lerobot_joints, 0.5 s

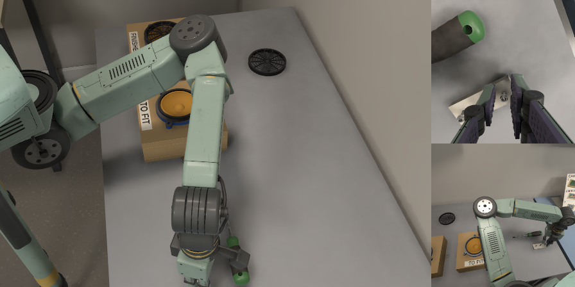R joints 12 108 84 121 71 86 -78, 331 -390 40, 1 0 -100, -82 -57 -1, 17. Torso joints 618. Base. Camera 124 -688 873, 40 50 -77, 78 -63 0
{"j1.pos": 12.1, "j2.pos": 108.3, "j3.pos": 84.2, "j4.pos": 120.9, "j5.pos": 71.4, "j6.pos": 85.8, "j7.pos": -77.8, "grip.pos": 14, "t1.pos": 618.2, "forward.pos": 0.0, "left.pos": 0.0, "turn_left.pos": 0.0}

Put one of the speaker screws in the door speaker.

{"j1.pos": 11.9, "j2.pos": 108.2, "j3.pos": 84.1, "j4.pos": 121.0, "j5.pos": 71.5, "j6.pos": 85.6, "j7.pos": -77.8, "grip.pos": 5, "t1.pos": 618.2, "forward.pos": 0.0, "left.pos": 0.1, "turn_left.pos": 0.0}
